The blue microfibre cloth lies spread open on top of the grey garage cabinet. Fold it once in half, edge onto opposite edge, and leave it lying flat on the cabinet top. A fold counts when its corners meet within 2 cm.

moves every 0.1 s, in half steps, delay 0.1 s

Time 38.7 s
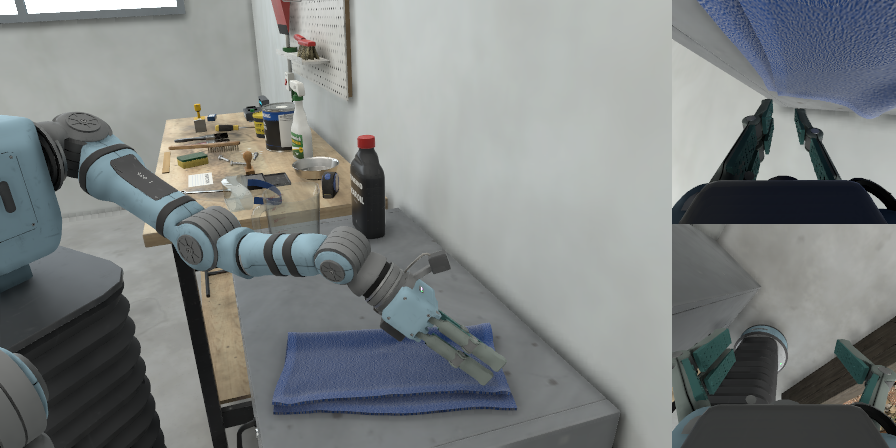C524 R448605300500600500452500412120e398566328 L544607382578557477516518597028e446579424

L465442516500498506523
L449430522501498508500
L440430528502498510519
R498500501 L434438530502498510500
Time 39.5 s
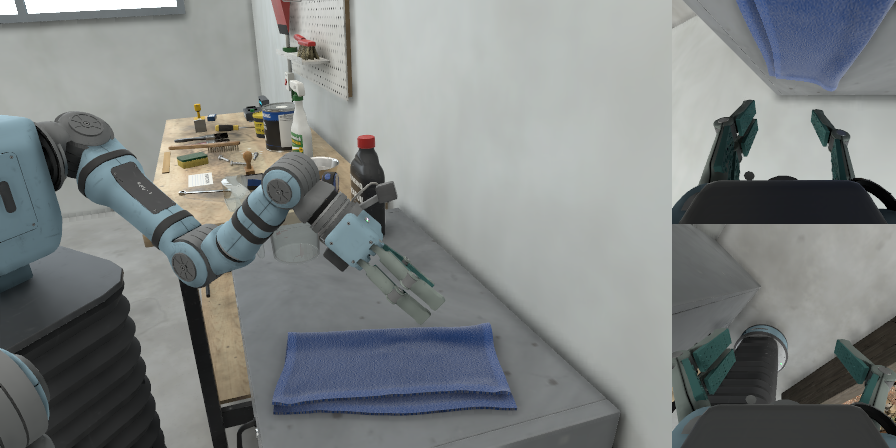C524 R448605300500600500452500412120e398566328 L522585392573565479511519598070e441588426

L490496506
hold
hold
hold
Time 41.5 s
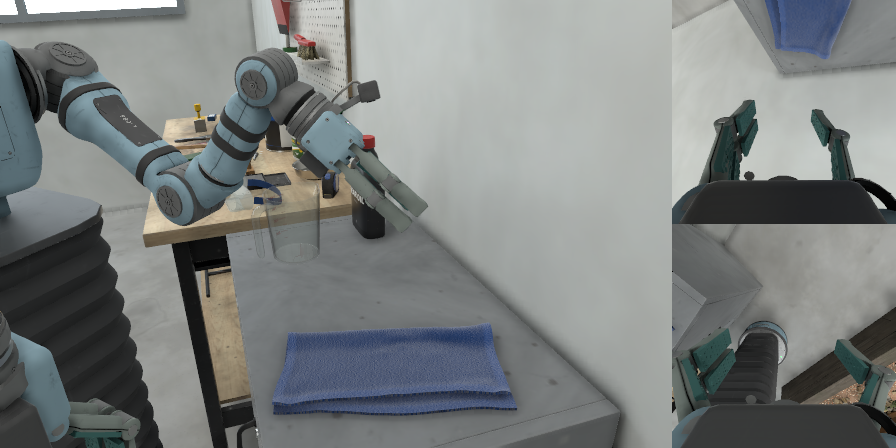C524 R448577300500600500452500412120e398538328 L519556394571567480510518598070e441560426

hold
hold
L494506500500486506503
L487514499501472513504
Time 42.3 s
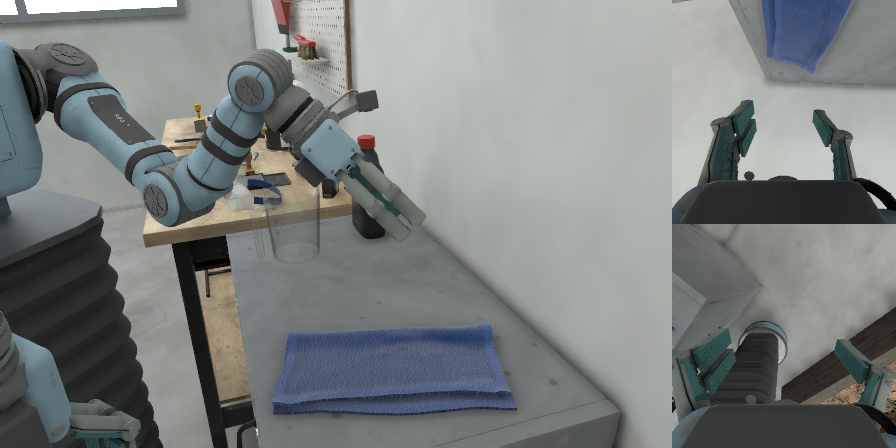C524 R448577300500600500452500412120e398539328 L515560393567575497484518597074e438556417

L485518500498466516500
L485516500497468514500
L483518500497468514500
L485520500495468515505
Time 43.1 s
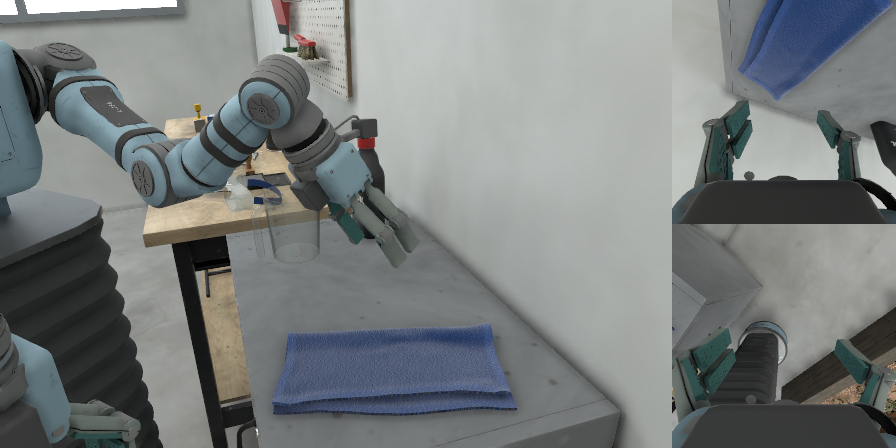C524 R448577300500600500452500412120e398539328 L509570393541588522433513573084e441546412

L483526500491470514500
L485526500490470513500
L486528501488470513500
L484530502488468513505
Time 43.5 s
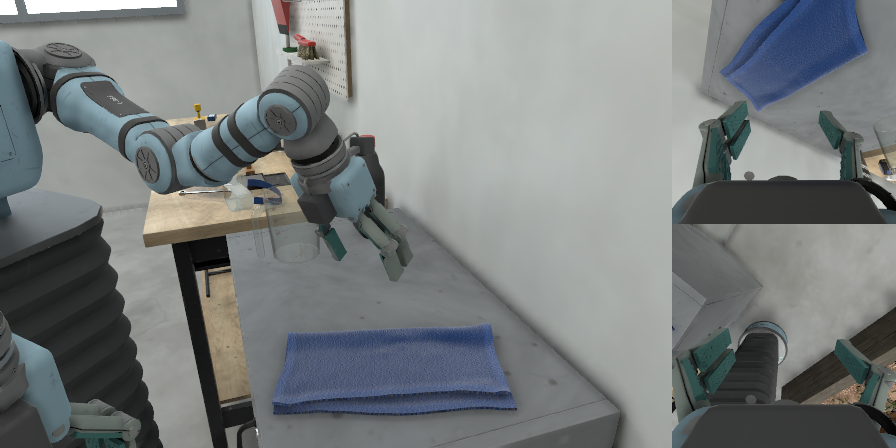C524 R448577300500600500452500412120e398539328 L505576393527594523417511555088e443542413

L484532502487468511500
L484534502487470510500
L484538502485470510500
L484544502485468510504
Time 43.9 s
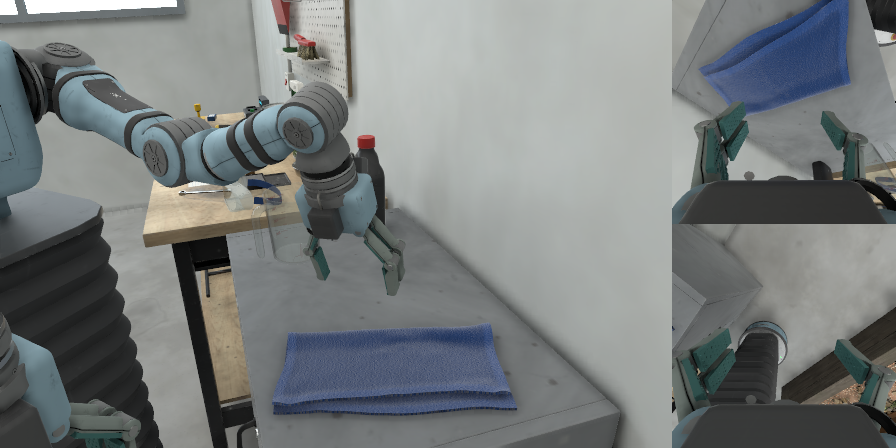C524 R448577300500600500452500412120e398539328 L502582394516597520407508536093e445542415

L484550502485470510500
L486558503484470508500
L486574503482472509500
L486586501481476507500
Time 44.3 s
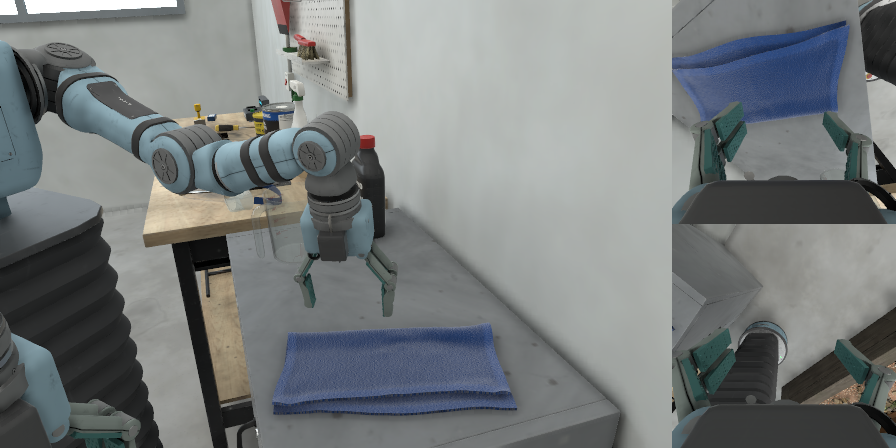C524 R448577300500600500452500412120e398539328 L499594394505599511401504512097e445548420

L490594502483484507500
L496592501486492503503
L501568502492498501500
L502542499
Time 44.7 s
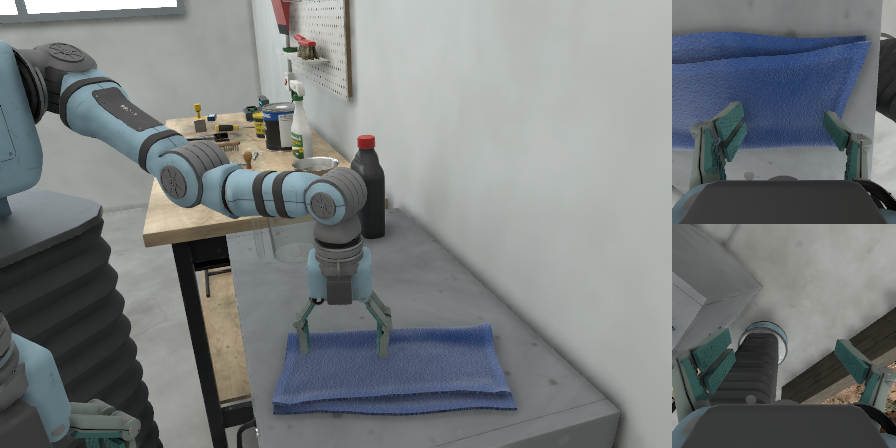C524 R448577300500600500452500412120e398539328 L497615395499600501400499501100e445552423

L501516497
hold
L500502500499500498497
L500504500500500500496
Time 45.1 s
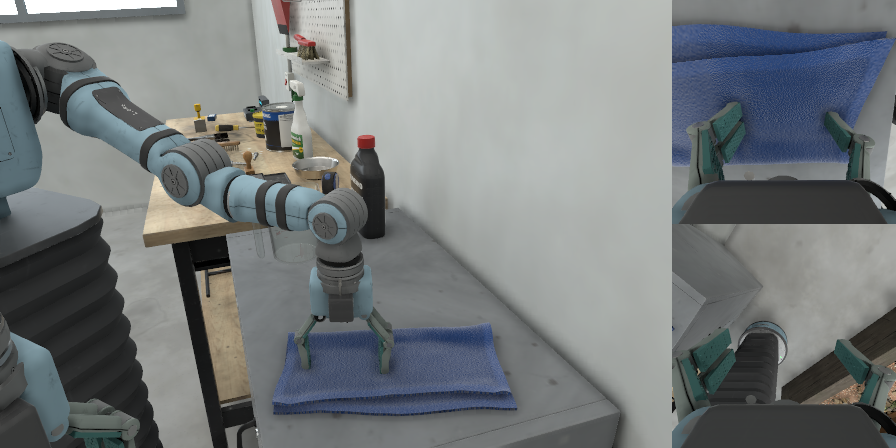C524 R448577300500600500452500412120e398539328 L497617395500600500400500501101e445552424

L500504500500502500509
hold
hold
L500502500
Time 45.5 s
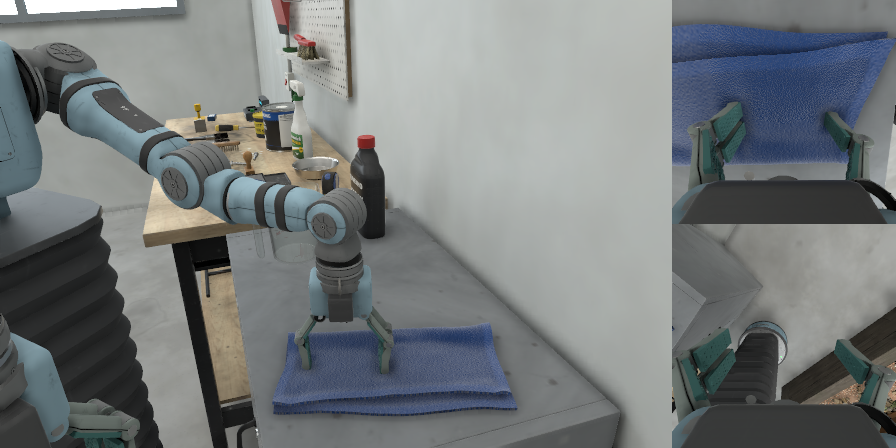C524 R448577300500600500452500412120e398538328 L498617395501600500400501502100e445553424

hold
hold
L500504506501506502500
L503504514501512502500
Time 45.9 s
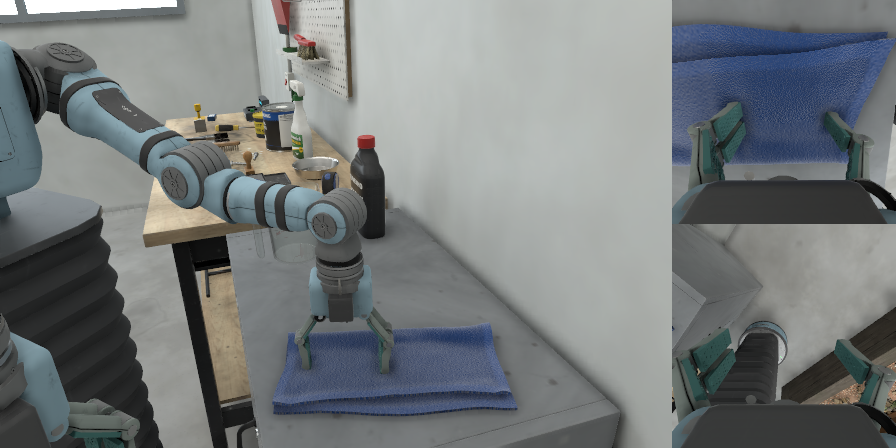C524 R448577300500600500452500412120e398538328 L498617395500600500400500502100e445553424

L505504519500516500500
L506504526500520500500
L508504531500524500500
L507504534500526500500
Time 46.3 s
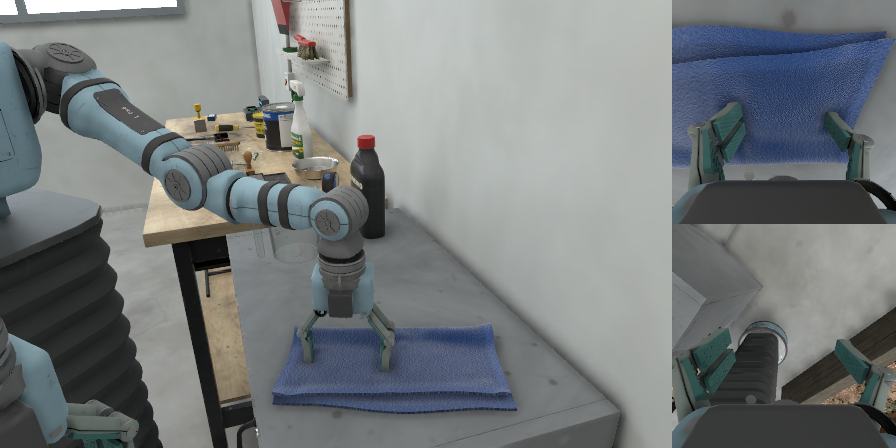C524 R448577300500600500452500412120e398538328 L499617399500600499401500514100e445555427

L508504536503528501500
L506504536503530501500
L505504539502532499500
L504504537500532500500
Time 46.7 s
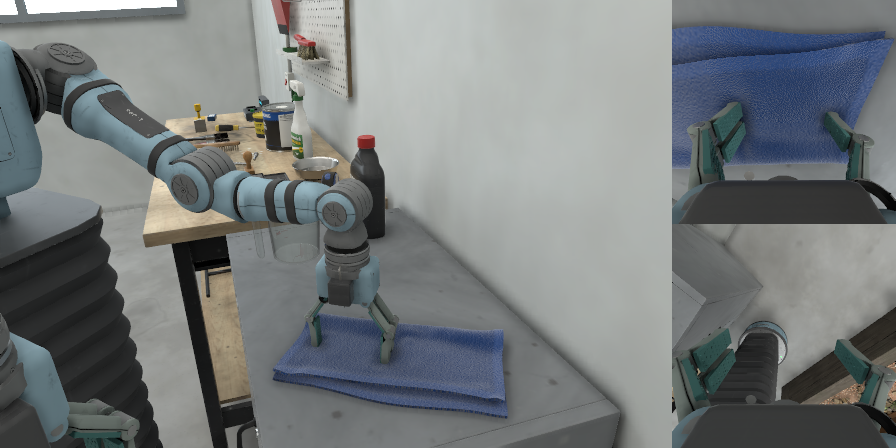C524 R448577300500600500452500412120e398538328 L500617407501600500407501537100e445559432

L501504525501520502500
L501504513503508501500
hold
hold
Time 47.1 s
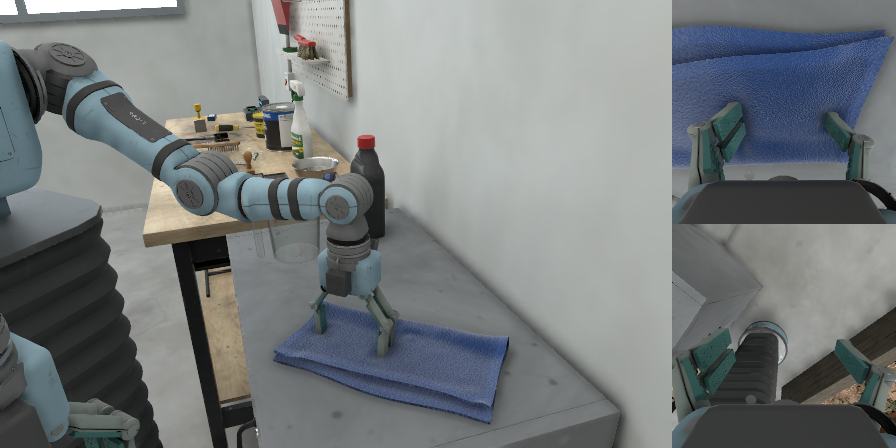C524 R448577300500600500452500412120e398538328 L501617410500600500411500545100e445560434

hold
L498504518500516500500
L496504534500530500500
L494504539501536502500
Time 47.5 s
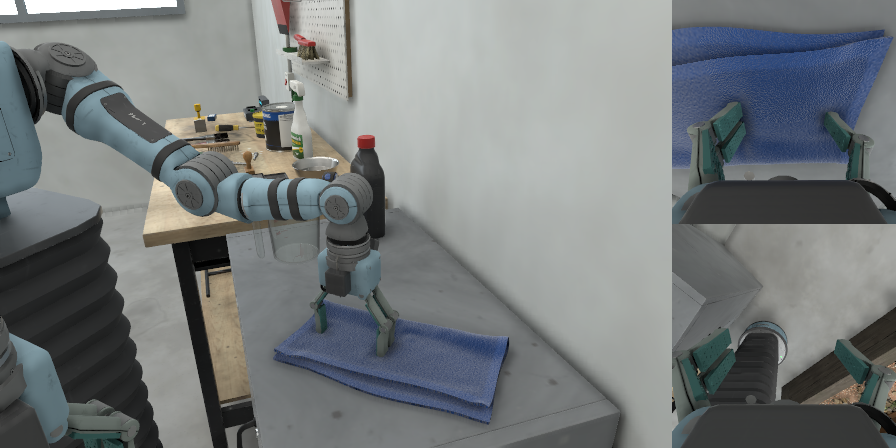C524 R448577300500600500452500412120e398538328 L501617412501600500414501552100e445562436

L490504540501538502500
L487504537500536500500
L484504536503536501500
L482504535503536501500
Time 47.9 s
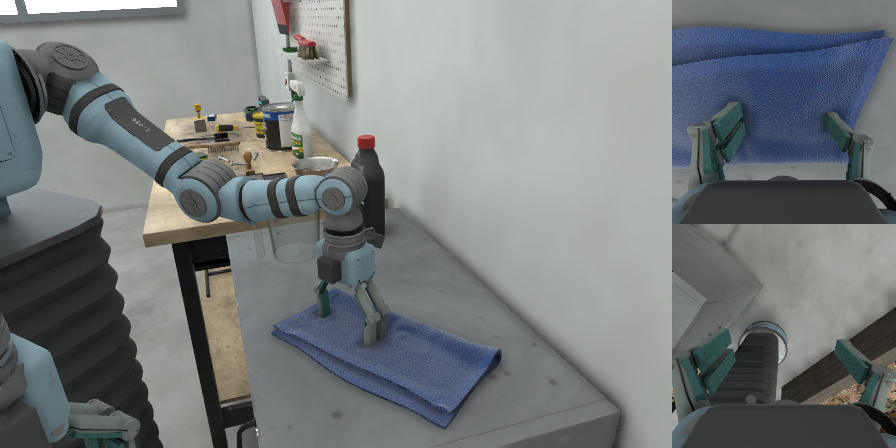C524 R448577300500600500452500412120e398538328 L498617419501600499431501572100e442567443

L479504534501534502500
L478504530501532502500
L478504530503532501500
L478504526503530501500
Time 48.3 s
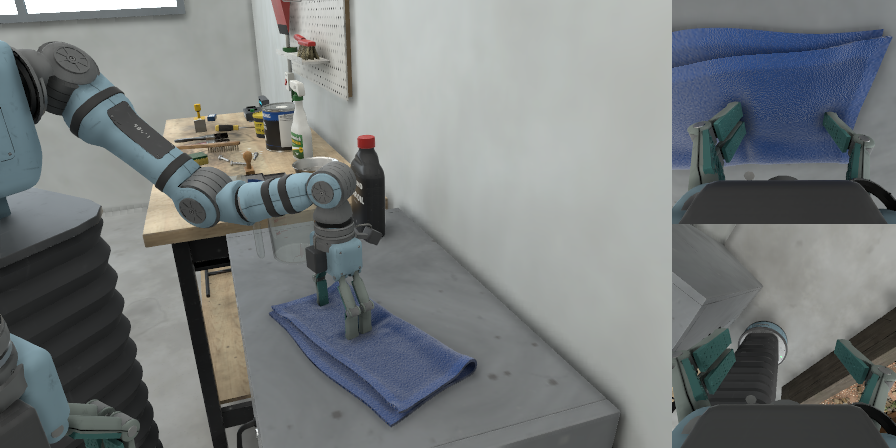C524 R448577300500600500452500412120e398538328 L494617427501600500453501588100e439572449

L477504524501526502500
L478504521501524502500
L480504521501522502500
L483504517501518502500
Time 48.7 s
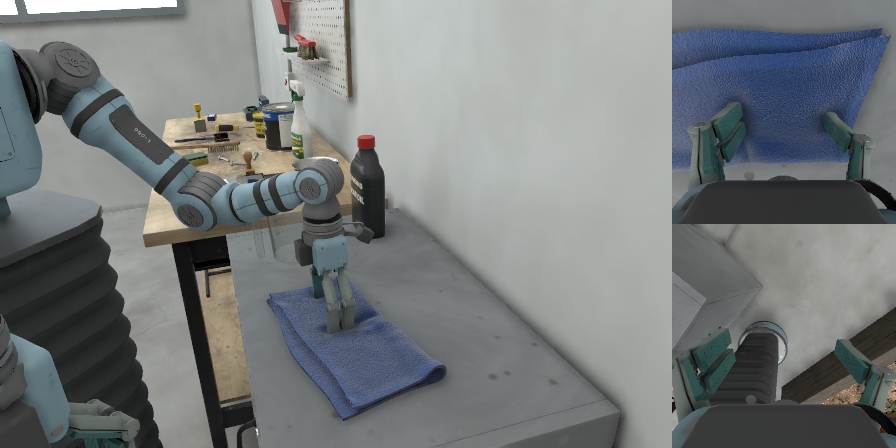C524 R448577300500600500452500412120e398538328 L490617430501600499467501594100e436575455

L486502514501516504500
L493492509
L497482503500502500497
L499476496494494490500
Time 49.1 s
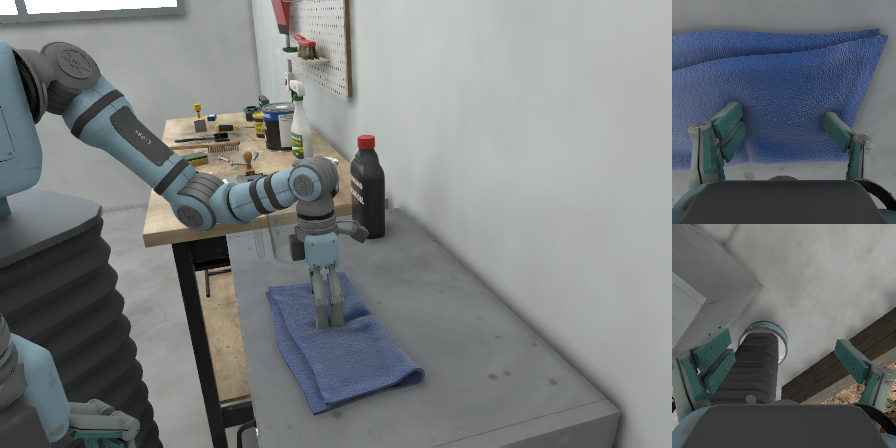C524 R448577300500600500452500412120e398538328 L488616433500600499475501597099e435576457

L498474490486488480495
L499470486480482478500
L497468482479476480495
L498472477483472489500
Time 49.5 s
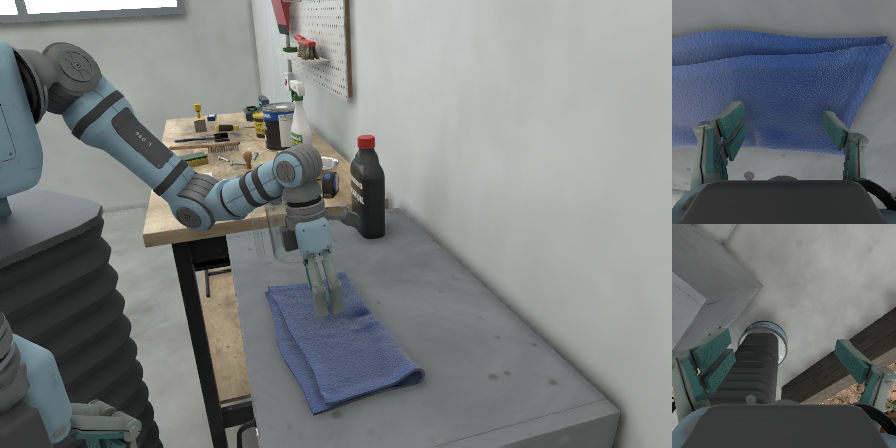C524 R448577300500600500452500412120e398538328 L488610430515598489466515593092e431579464

L499478475484470498496
L499486470486466503500
L500494472487466505495
L500494472487466505500
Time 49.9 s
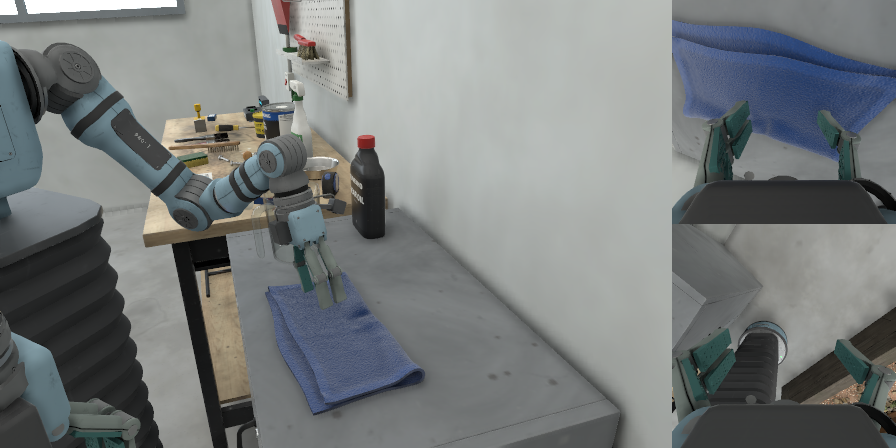C524 R448577300500600500452500412120e398538328 L487606425520597483445525580083e430579461

L500494472487466505495
L498494473488466507500
L499494475490466506496
L498496473491466506500
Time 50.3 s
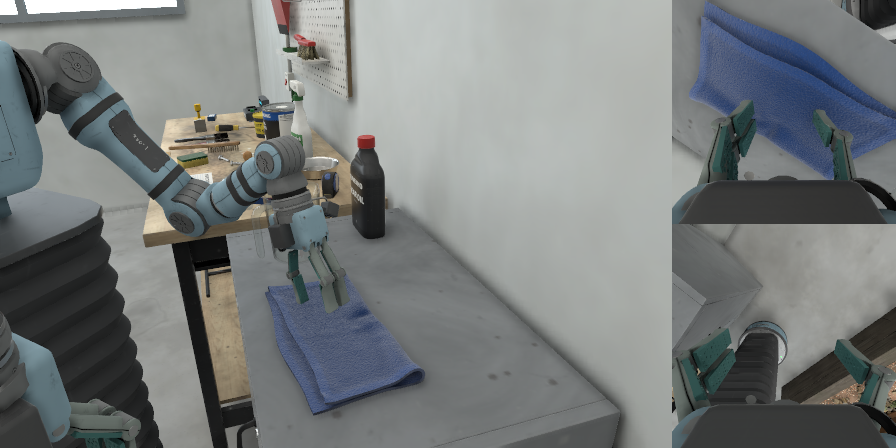C524 R448577300500600500452500412120e398538328 L487605419520596480426529561072e430580457

L499496470491466504495
L499494470494464502500
L500494472496464501495
L497496471497464499500
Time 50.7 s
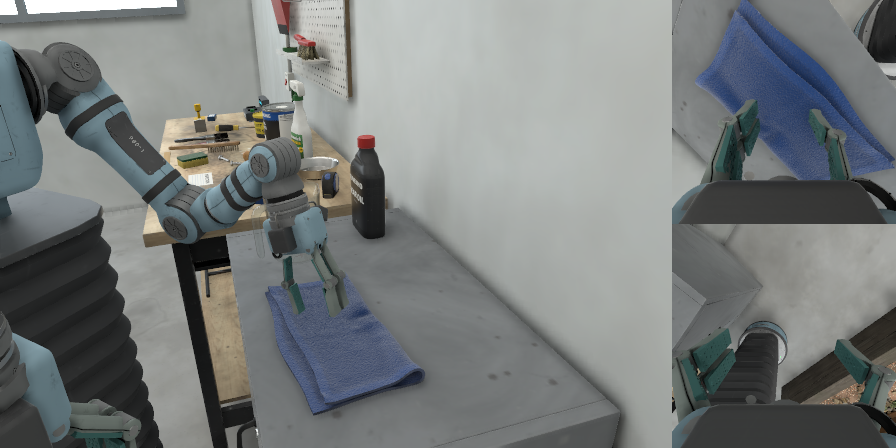C524 R448577300500600500452500412120e398538328 L487604413523595480412529537063e429580449

L497498471500464500496
L498498468504464499500
L498496468506464500495
L498496468507464502500
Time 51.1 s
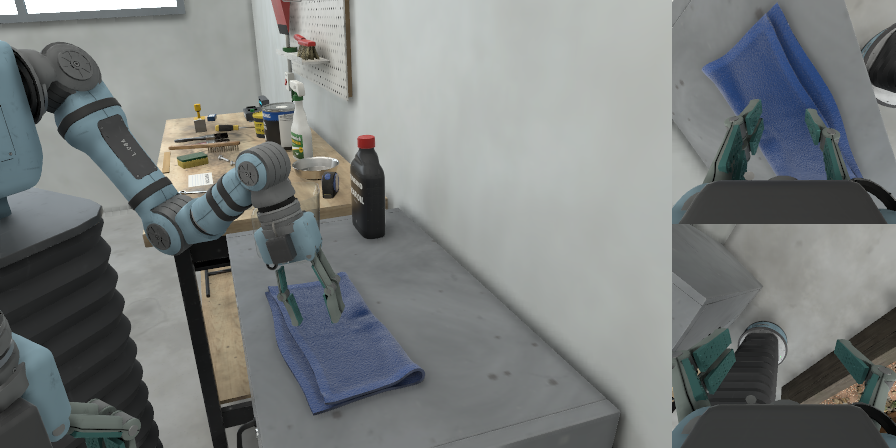C524 R448577300500600500452500412120e398539328 L487604406528595488405529512053e426580437

L499498466507464502497
L500498468506464504500
L500496468507464506497
L499496470505466507500
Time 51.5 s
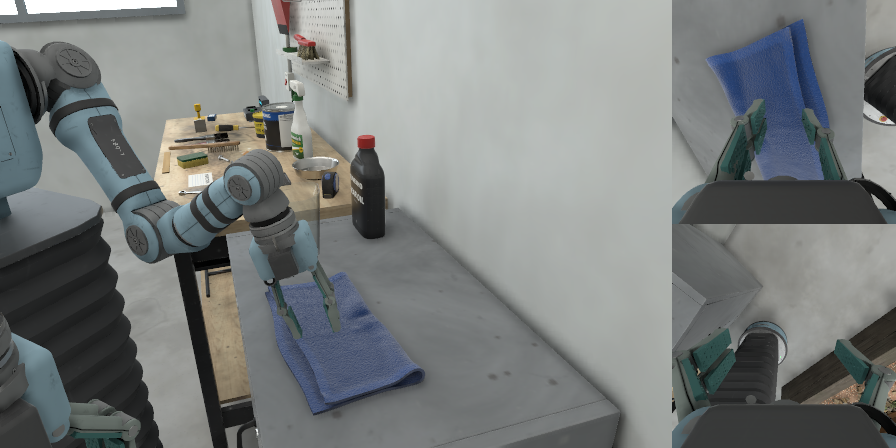C524 R448577300500600500452500412120e398539328 L487603399526597502405526484044e425575424

L500496472501466508500
L502498473497466510500
L502498471495466510496
L502498471495466510500
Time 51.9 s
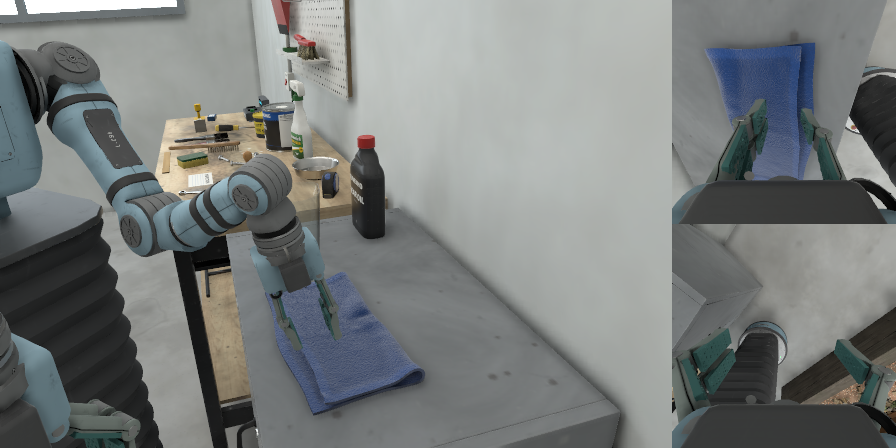C524 R448577300500600500452500412120e398539328 L487603393518598508409520463041e430567418

L502498471495466509500
L502500471494464507500
L502504471492464507497
L502506471492464507500
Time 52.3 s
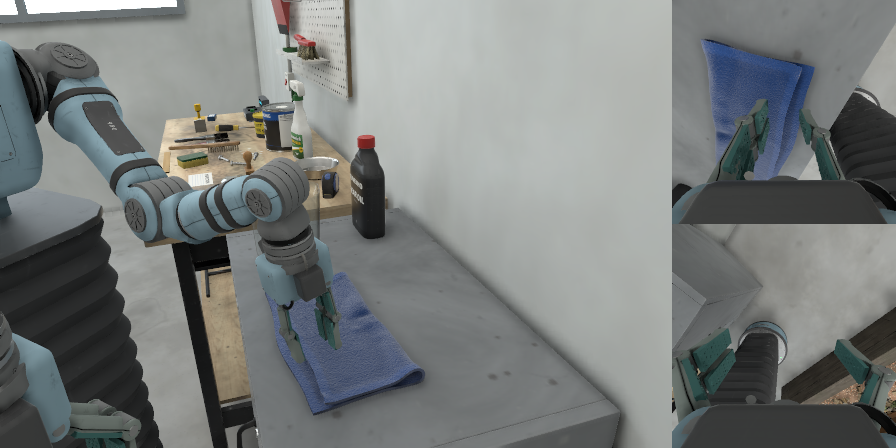C524 R448577300500600500452500412120e398539328 L487603387510599508421513440038e434560415

L502506473491464506500
L502508473493464503500
L502508473493466503500
L500504483494480502500
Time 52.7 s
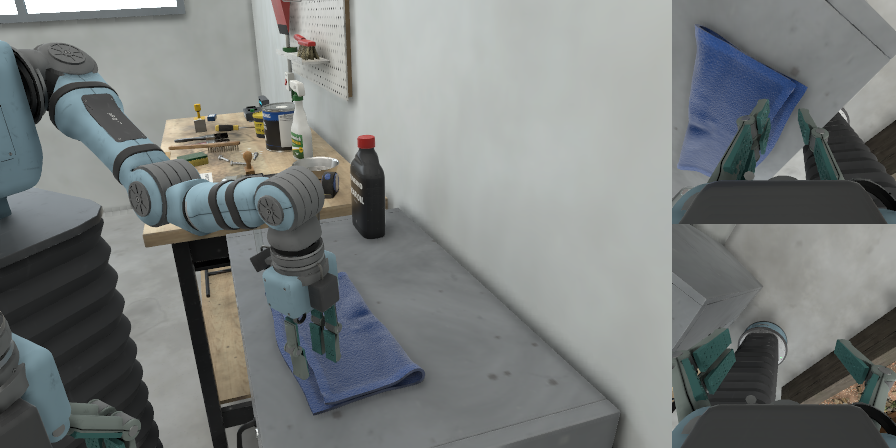C524 R448577300500600500452500412120e398539328 L487605381503600506440507420037e438553413

hold
hold
hold
L517526489494498490500
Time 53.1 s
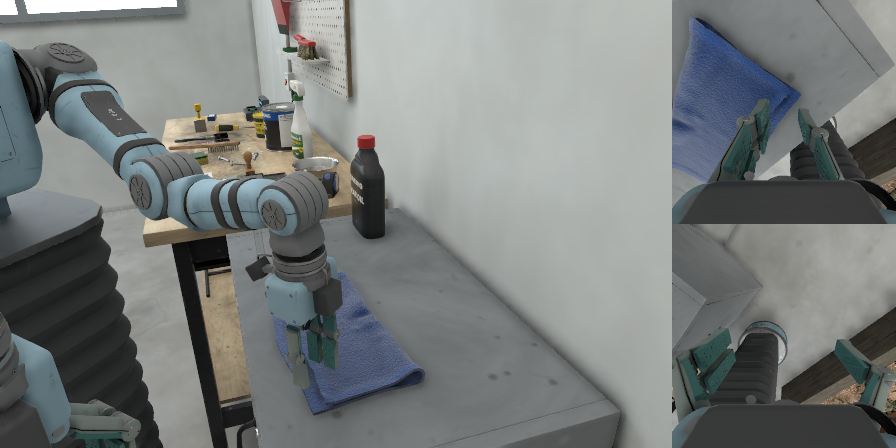C524 R448577300500600500452500412120e398538328 L487605380502600504445505417037e438553413

L529552480490494480500
L522548485
L509530494497498493500
L503514503
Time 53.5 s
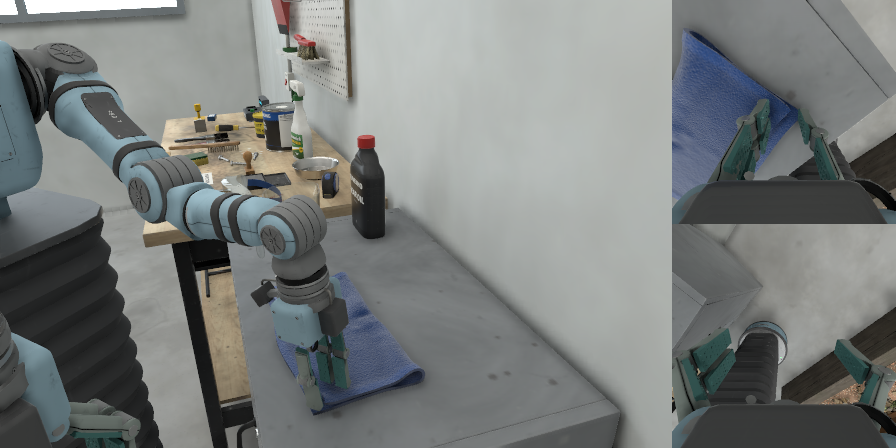C524 R448577300500600500452500412120e398539328 L491614377511599500448506415037e437554413

L506504509499500498487
L507500512
L506502510500500500490
L506504509500500500490
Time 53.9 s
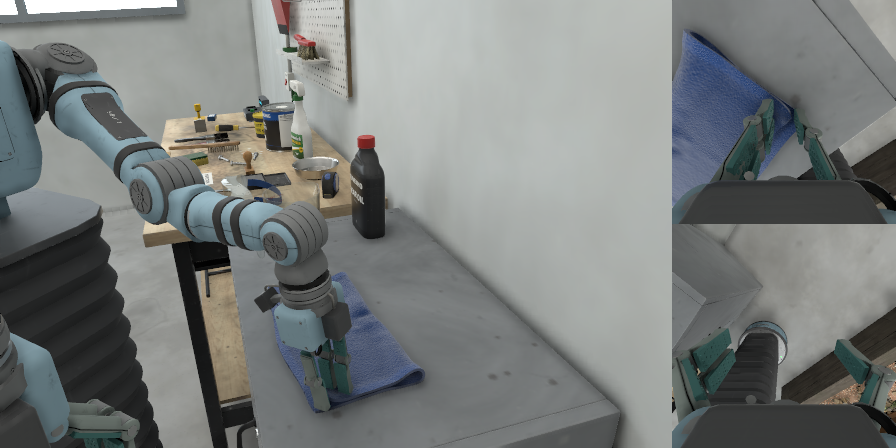C524 R448577300500600500452500412120e398538328 L492615379512599500448506415022e437555415

L505504507500500500490
L504504505500500500493
L504502505500500500494
hold
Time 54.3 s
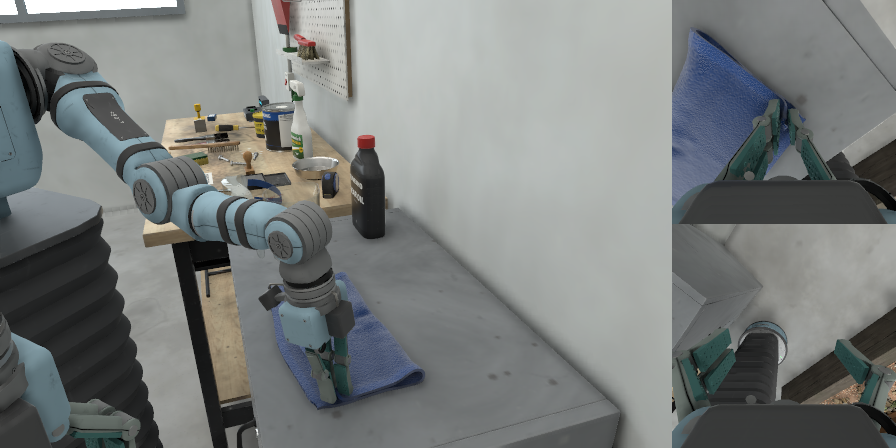C524 R448577300500600500452500412120e398538328 L493615380512599500448506415004e438555415

L501500504
L501496504
L501490502
L500492500
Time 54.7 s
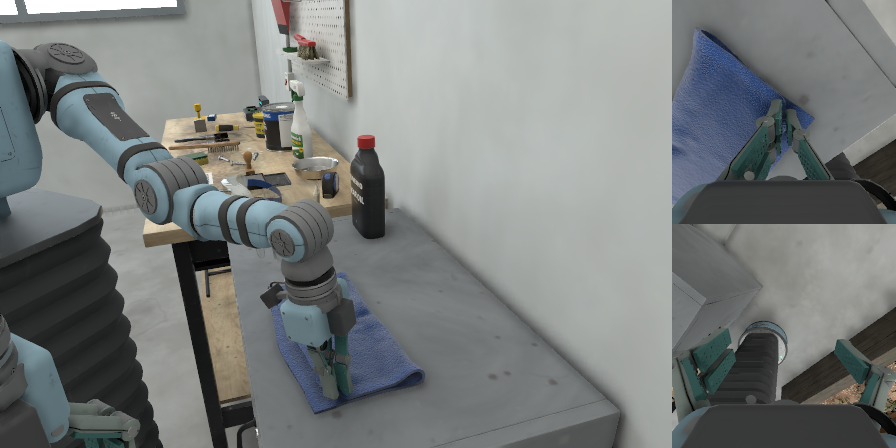C524 R448577300500600500452500412120e398538328 L494614380512599500448506415004e438556416

hold
hold
L501468504
L506436509
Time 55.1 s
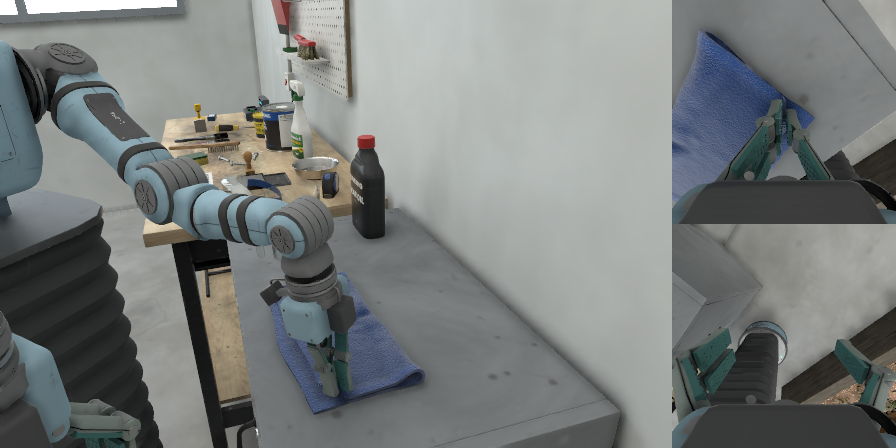C524 R448577300500600500452500412120e398538328 L494613380512599500448506415004e438556416

L508420514
L507418519
L509424522
L508440520
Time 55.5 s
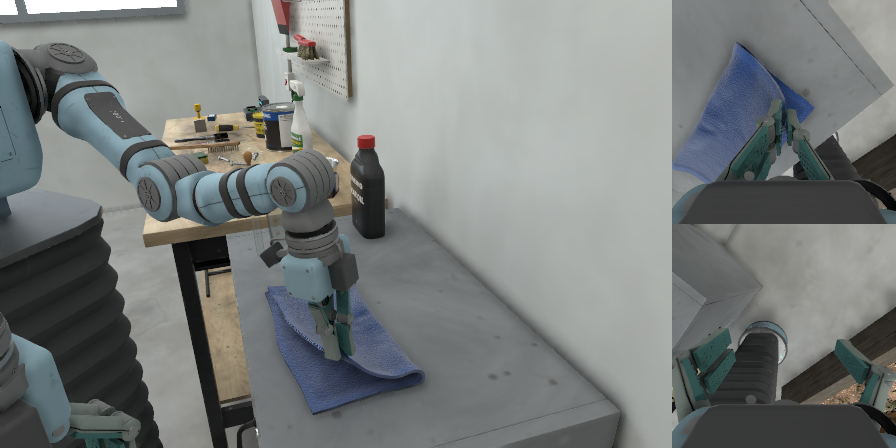C524 R448577300500600500452500412120e398538328 L496594384512599499448506415004e440553417

L505464513
hold
hold
hold
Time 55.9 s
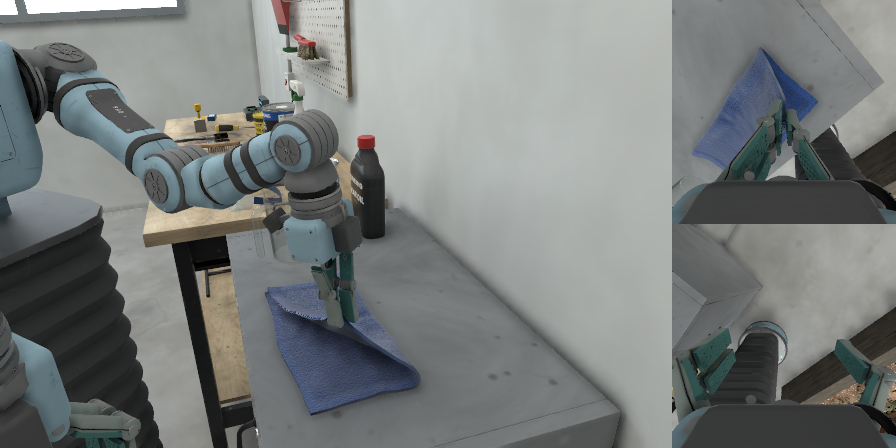C524 R448577300500600500452500412120e398538328 L496590386512599500448506415004e442552417

hold
hold
L505482507
L511470513
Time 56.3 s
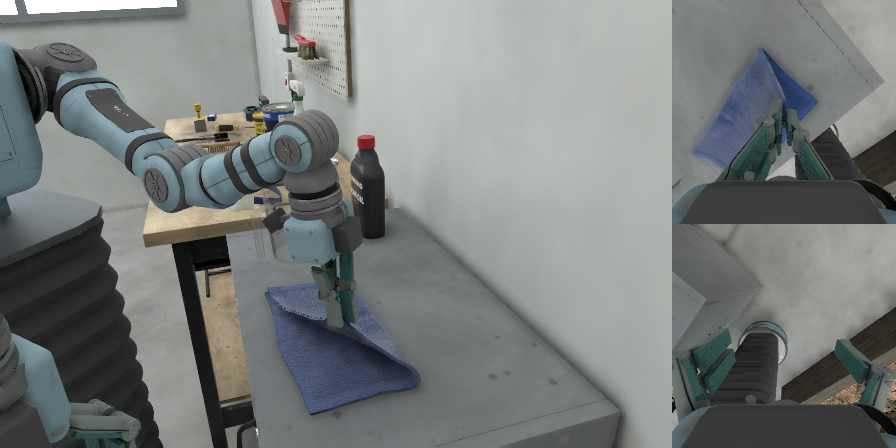C524 R448577300500600500452500412120e398539328 L497588386512599500448506415004e442551417

L509476512
L499496503
L487524488
L473548476501500502500
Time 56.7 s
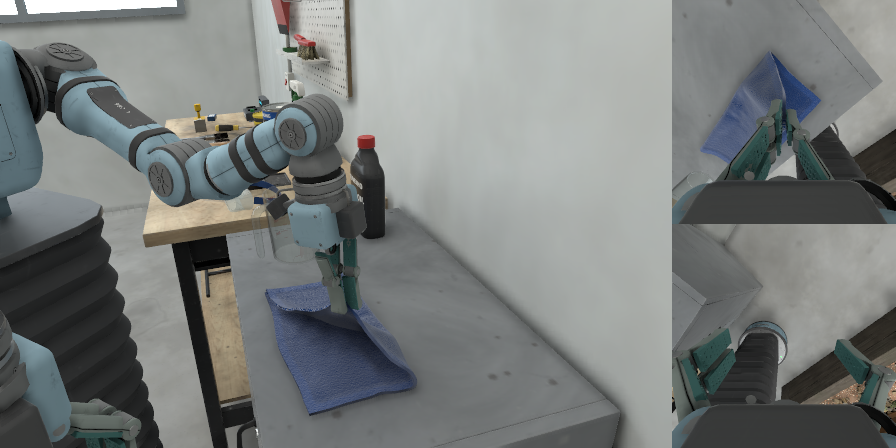C524 R448577300500600500452500412120e398538328 L496589386511599500448506415004e442551417

L465564471501500504500
L469568469501500504500
L475570475501502504500
L482570481501500504500
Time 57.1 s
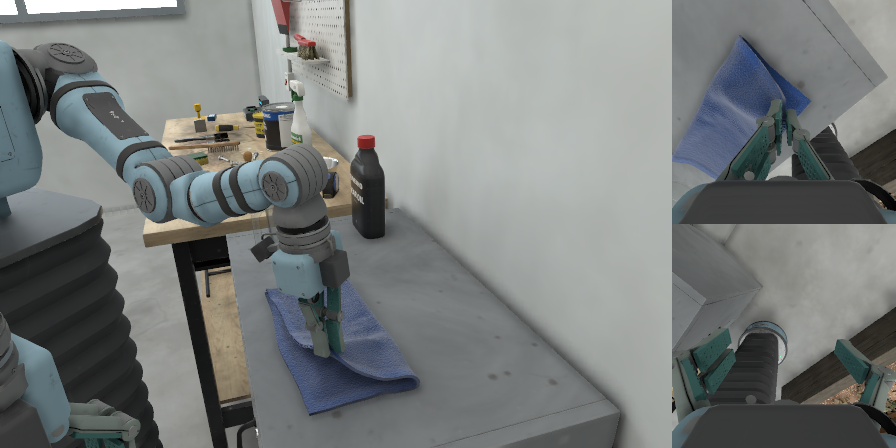C524 R448577300500600500452500412120e398539328 L490602381509600502447506415004e437555414

L489560487
L495546493500500500500
L499526498
hold
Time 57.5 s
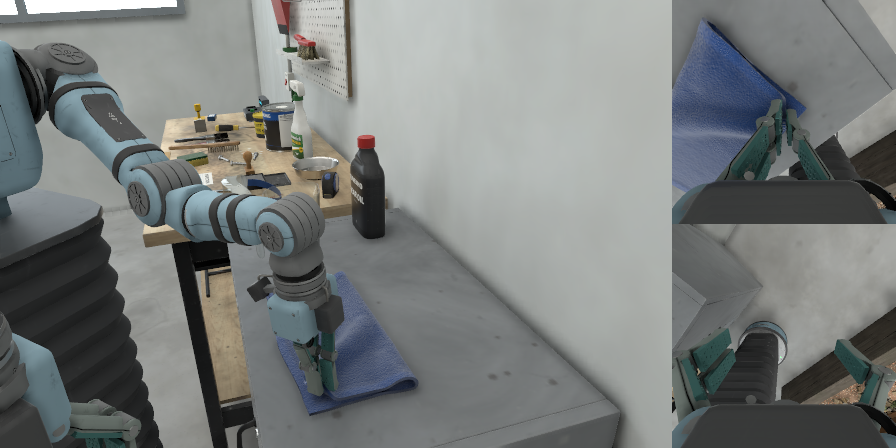C524 R448577300500600500452500412120e398539328 L489613379507600503447506415004e436555414

hold
hold
L500496500500500500514
L500492500500500500530
L500490500
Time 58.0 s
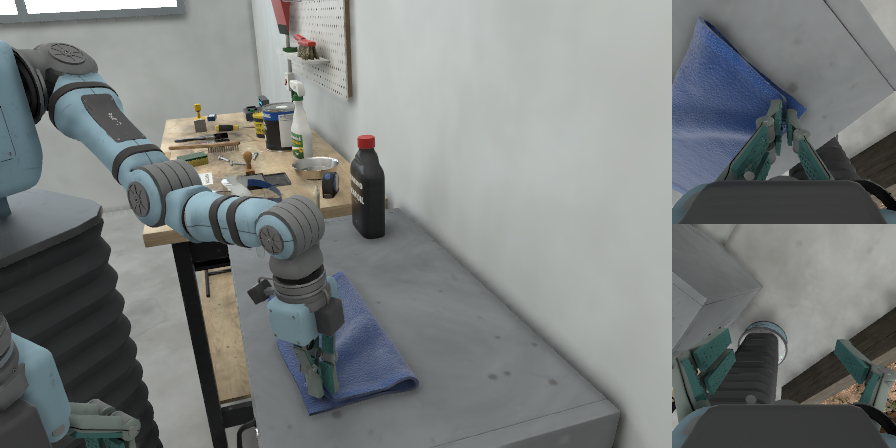C524 R448577300500600500452500412120e398538328 L489612379508600503447506415014e436556414

L500488500500500500515
L497470499
L497450499498500501504
L491442495487500499500
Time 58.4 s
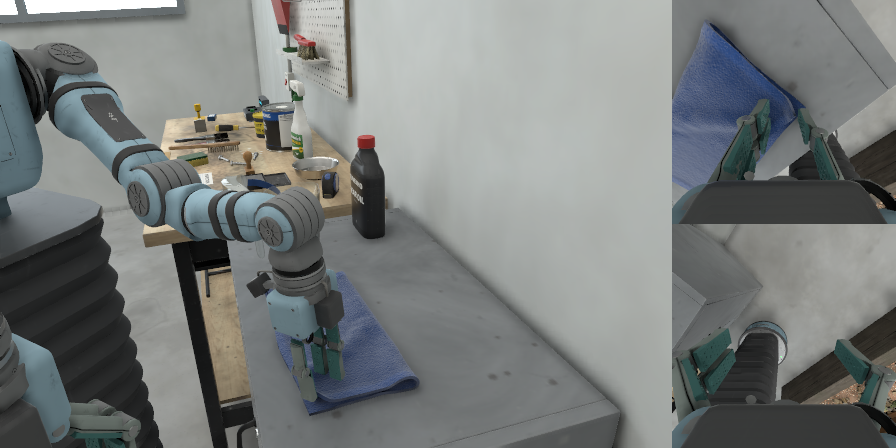C524 R448577300500600500452500412120e398538328 L489605379508600502447505415041e436555413

L485444489473502498505
L479448485466504496500
L477450481464506497506
L475454475463506498500
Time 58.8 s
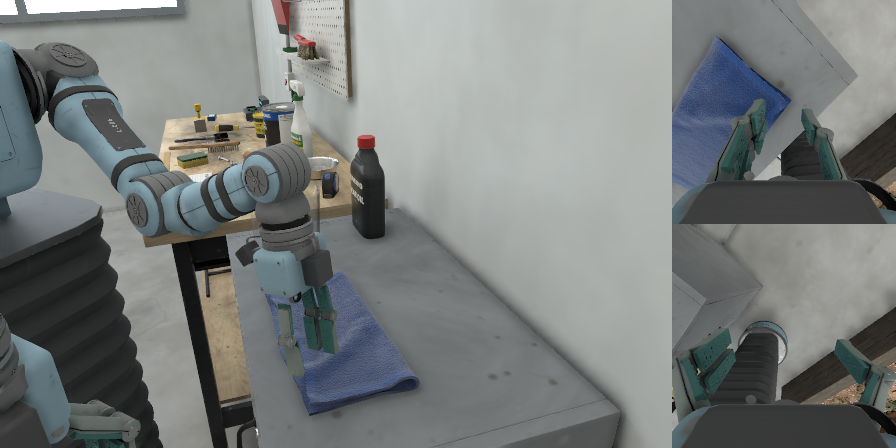C524 R448577300500600500452500412120e398538328 L485595376511598482446491416048e433563417

L471458470463508499509
L463460461464510501500
L456460453465510503510
L451464446468512506500
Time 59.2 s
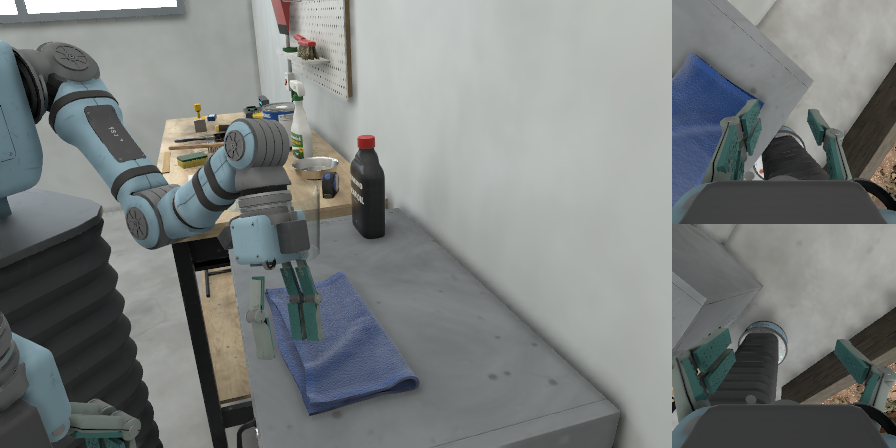C524 R448577300500600500452500412120e398538328 L479586369510590457441470425063e429568419

L453472445472512507500
L468484463483508505500
L488494485493502503500
hold
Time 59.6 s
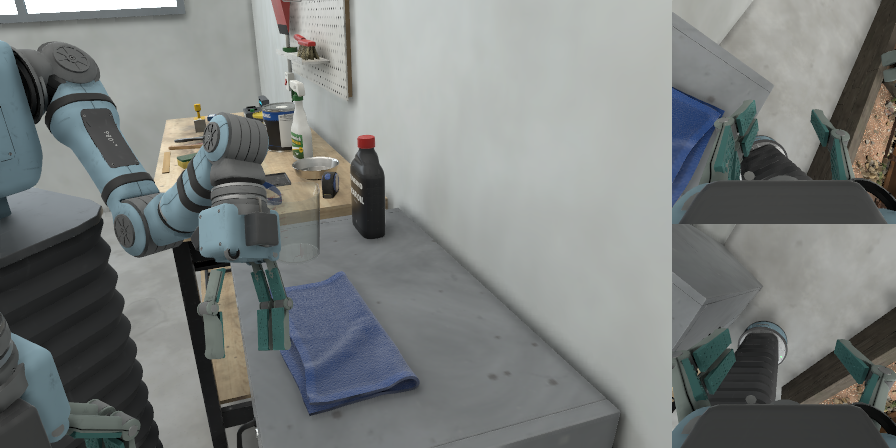C524 R448577300500600500452500412120e398538328 L471581360504582443438458434070e426570418

hold
hold
hold
hold
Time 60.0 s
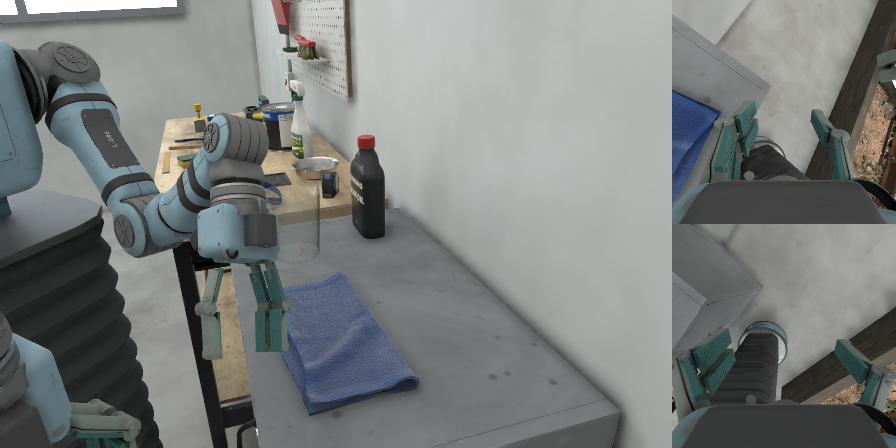C524 R448577300500600500452500412120e398538328 L471581360504582442438457434070e426570418

hold
hold
hold
hold
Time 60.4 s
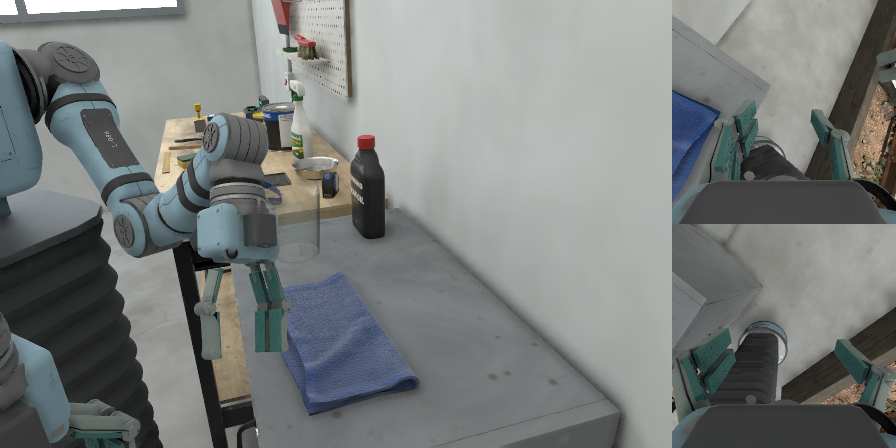C524 R448577300500600500452500412120e398538328 L471581360504582442438457434070e427570418

hold
hold
